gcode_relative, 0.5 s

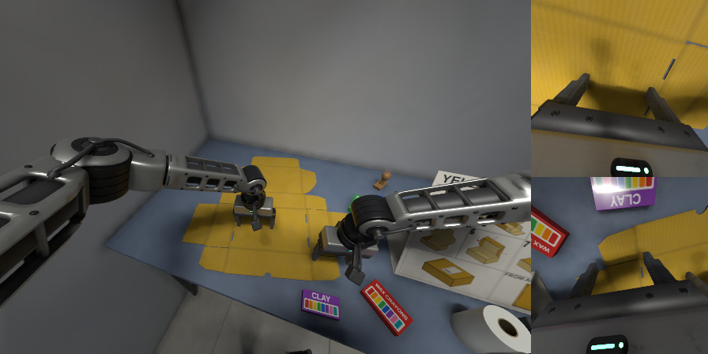R 292 -196 58, 2 8 -100, 16 98 9, 80. L 436 6 15, 0 0 -100, 16 99 0, 100. Base. Head -4 45. Camera 119 -5 545, 71 -5 -70, -7 -100 0

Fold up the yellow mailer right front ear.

T1 G91 G1 X1.4 Y5.8 Z-38.0
T2 G91 G1 X0.1 Y-0.1 Z0.8 A0.0 B0.0 C0.0 S100.0
